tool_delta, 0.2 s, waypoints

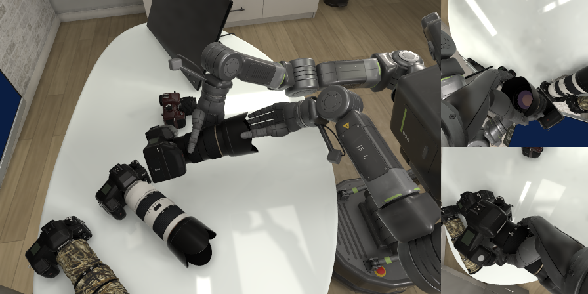R -94 583 439, -27 47 -84, -9 86 51, 68, tips 20 13 125, 19 97 124, 2 94 125, -13 89 122, -28 102 103. L 41 553 458, -97 22 -9, -11 -74 -66, 96, tips 15 7 124, 22 -107 124, 3 -104 125, -12 -100 122, -28 -100 105. Camera 1564, -4 79 61, 100 5 0

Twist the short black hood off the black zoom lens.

R500494496500500499485t499543487i500470500m502482498r501493500l500500500 L500499500500500487487t502452500i498529506m501521500r500503500l500502501
